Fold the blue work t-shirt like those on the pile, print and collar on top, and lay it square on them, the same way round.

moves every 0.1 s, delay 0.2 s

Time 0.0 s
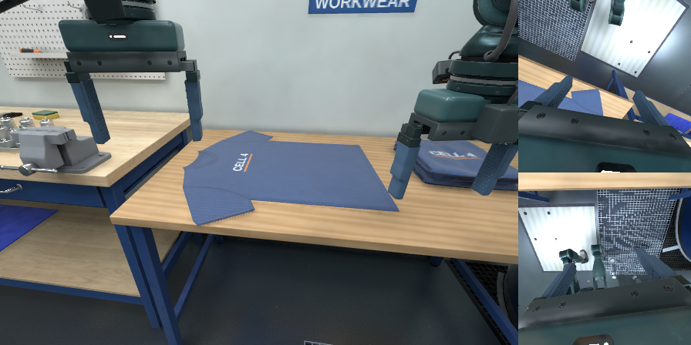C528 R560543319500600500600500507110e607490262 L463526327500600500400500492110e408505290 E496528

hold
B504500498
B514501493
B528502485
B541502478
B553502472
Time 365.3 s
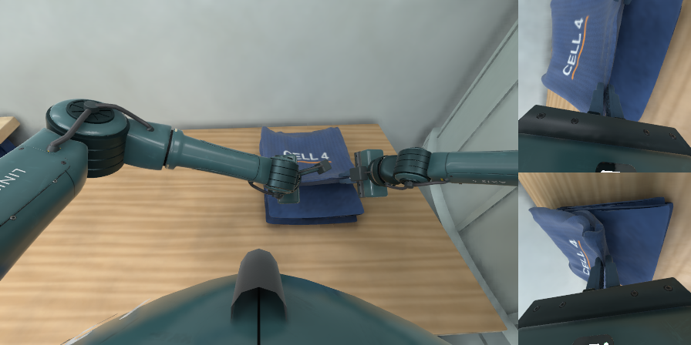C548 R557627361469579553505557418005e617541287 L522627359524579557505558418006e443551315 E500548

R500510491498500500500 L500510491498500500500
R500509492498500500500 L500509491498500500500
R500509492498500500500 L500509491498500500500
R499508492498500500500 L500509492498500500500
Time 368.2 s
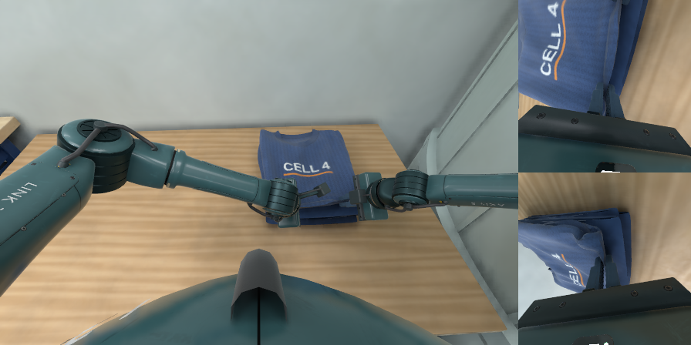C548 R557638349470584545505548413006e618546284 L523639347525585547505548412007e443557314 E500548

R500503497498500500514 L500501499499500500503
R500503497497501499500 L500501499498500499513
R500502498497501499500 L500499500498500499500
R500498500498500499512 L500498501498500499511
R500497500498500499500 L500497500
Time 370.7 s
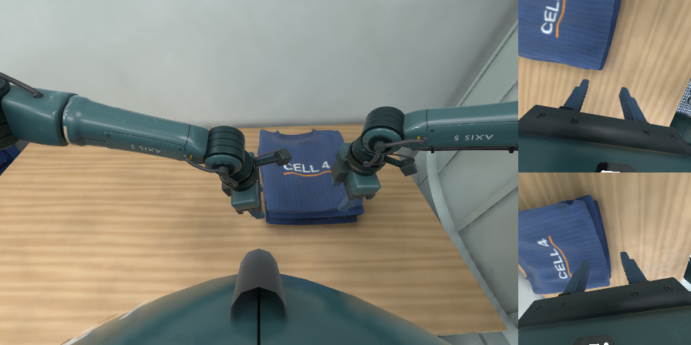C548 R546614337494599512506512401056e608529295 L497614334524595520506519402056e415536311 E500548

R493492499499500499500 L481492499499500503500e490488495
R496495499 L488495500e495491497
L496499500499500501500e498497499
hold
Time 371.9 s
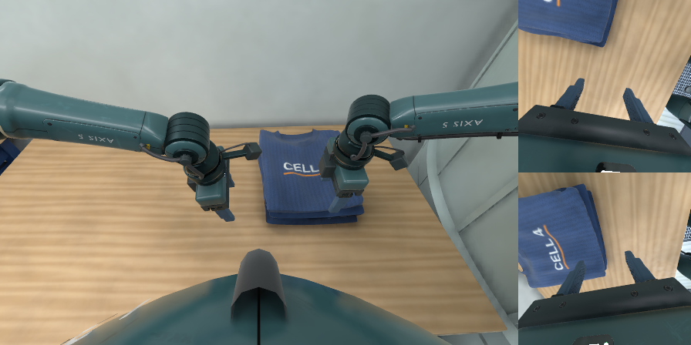C548 R538609333496599509505510401075e604526298 L482609330518597517506516402075e404531306 E500548

R484496491 L474496489498500502500
R483495490498499500505 L474496489499500503505
R483495490 L474495489499500503500
R483495491499500501506e488494507 L474496489498499502506e482494482
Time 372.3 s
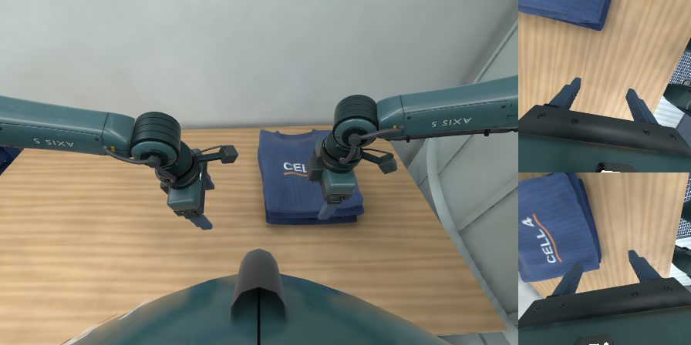C548 R530607329495600507506508400087e600526302 L469607325514598515505514401087e393529298 E500548

R483495490499500501500 L474496489498499502500
R483495490499500501505 L474495489498500502505
R483496490 L474495489498500503500
R483496490499500500506 L474495490499500502506
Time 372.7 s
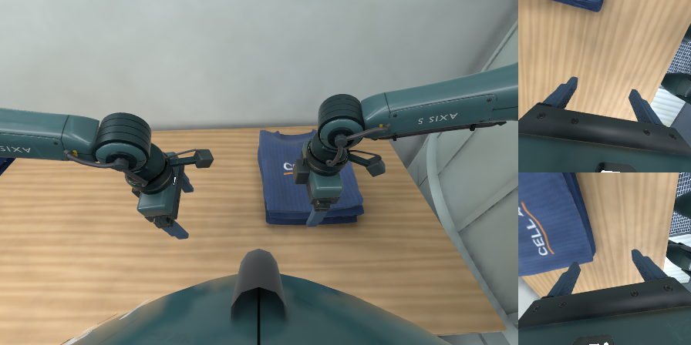C548 R523605325494600506506506400098e595524304 L458605320512599513506512401098e385528290 E500548

R483495490498500500500 L474496489499500502500
R483495490498500501505 L474496489498499502505
R483495491 L474496489498499503500
R484496491499500501500 L476496490
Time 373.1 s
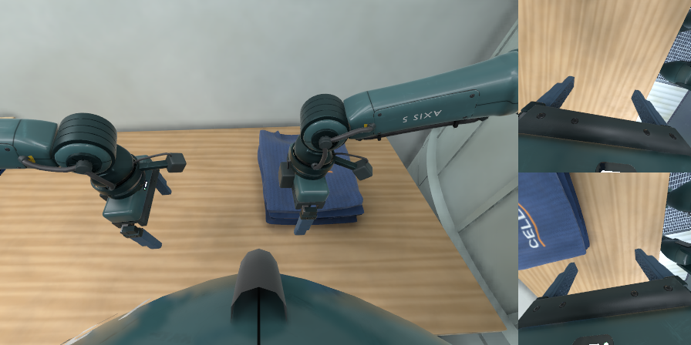C548 R517603321494600504506505400109e591523306 L449603316509599511505511401109e379528283 E500548

R490497494 L484497494499500502500
hold
hold
hold
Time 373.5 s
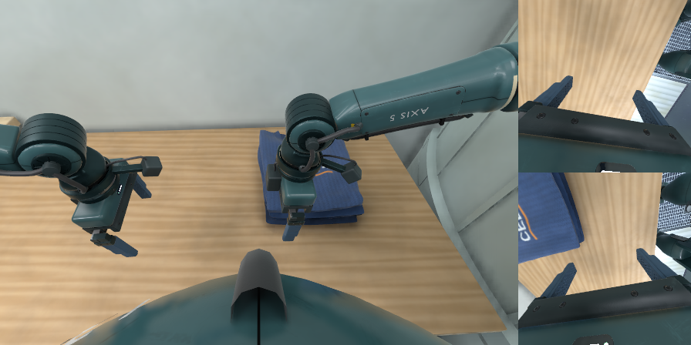C548 R512602318493600503506504400110e587523308 L441602313506599509506509401110e373529274 E500548

hold
hold
hold
L500500500
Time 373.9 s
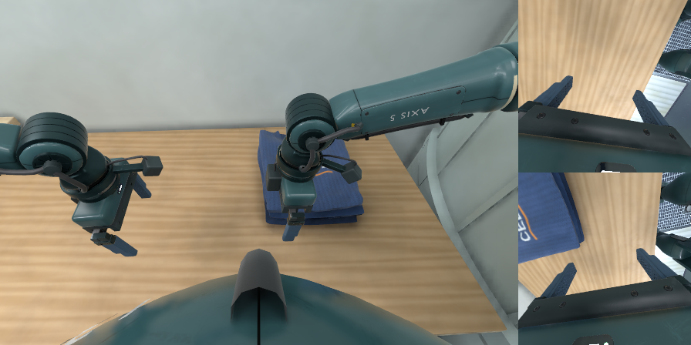C548 R512602318493600503506504400110e587523308 L441602313506599509506509401110e373529274 E500548

hold
hold
hold
hold
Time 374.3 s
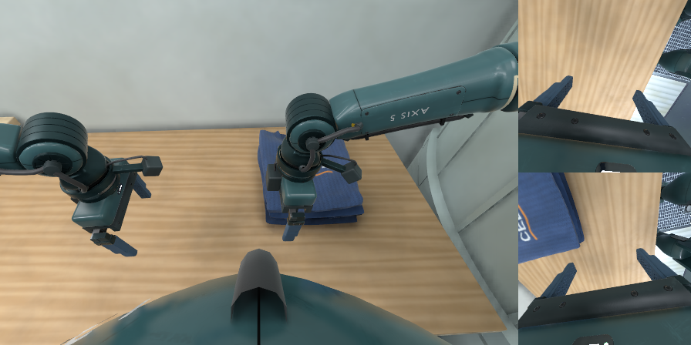C548 R512602318493600503506504400110e587523308 L441602313506599509506509401110e373529274 E500548

hold
hold
hold
hold
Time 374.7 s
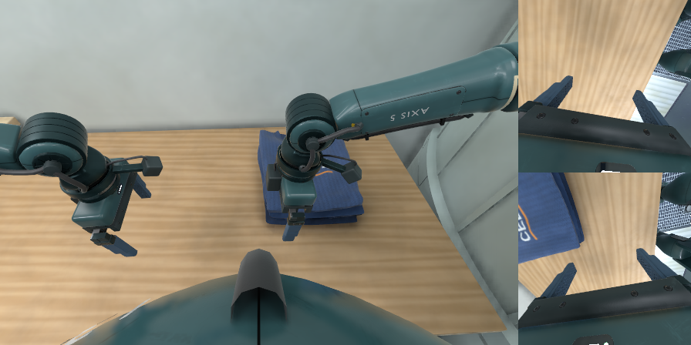C548 R512602318493600503506504400110e587523308 L441602313506599509506509401110e373529274 E500548

done
